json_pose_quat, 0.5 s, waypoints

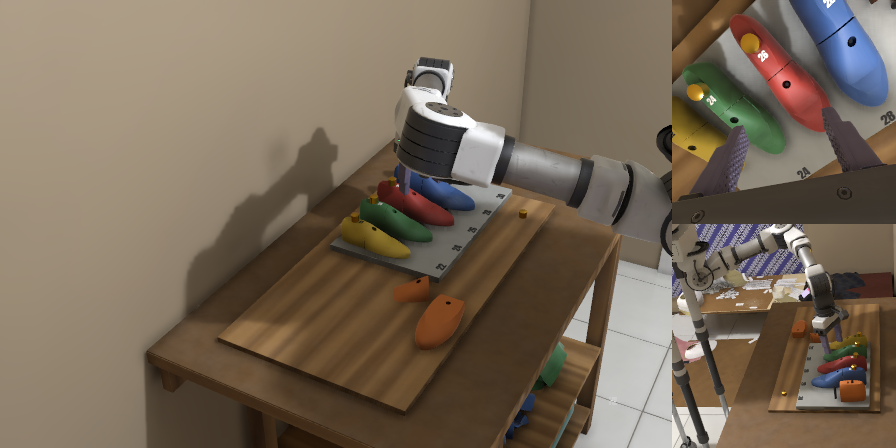R 739 -249 120, 11 -6 -99, -50 -86 -1, 68. Base. Camera 199 1065 928, 41 -74 -54, -89 -46 -4
{"arm": {"position": [0.739, -0.249, 0.120], "rotation": [0.013, 0.964, -0.260, 0.060], "gripper": 0.068}, "base": [0.000, 0.000, 0.000]}

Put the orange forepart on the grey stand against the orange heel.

{"arm": {"position": [0.657, -0.118, 0.097], "rotation": [0.013, 0.845, -0.534, 0.022]}}
